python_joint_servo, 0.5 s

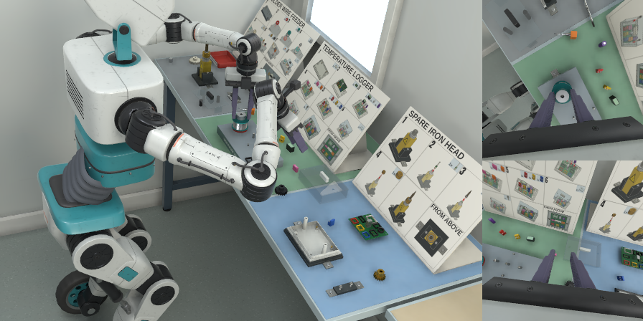R joints 73 50 -61 115 -122 90 54, 552 -216 133, 56 3 -83, 5 -100 0, 39. L joints 90 17 -82 81 -91 98 130, 500 57 88, 0 0 -100, 91 -41 0, 39. Torso joints 278. Base. Camera -410 -1479 1172, 42 70 -58, 88 -46 9
right.servo_j([1.279, 0.864, -1.063, 2.006, -2.126, 1.572, 0.944])
right.gripper.move(0.039)
left.servo_j([1.574, 0.304, -1.435, 1.422, -1.589, 1.708, 2.267])
left.gripper.move(0.039)
torso.move(0.278)
base.move(0.000, 0.000, 0.000)

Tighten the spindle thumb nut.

left.servo_j([1.572, 0.304, -1.432, 1.422, -1.592, 1.710, 2.678])
left.gripper.move(0.000)
